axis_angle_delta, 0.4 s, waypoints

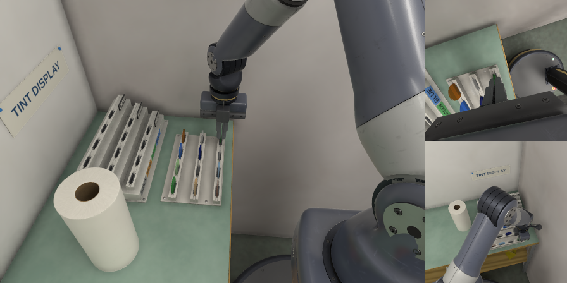R 309 -370 42, 0 1 -100, -100 1 0, 2. Base. Camera 317 182 563, 2 -71 -71, -100 -6 3

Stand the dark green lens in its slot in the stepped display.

position: 11.5 2.0 10.9; rotation: 0.54 0.82 0.18 0.1; gripper: 0.0
base: 0.0 0.0 0.0
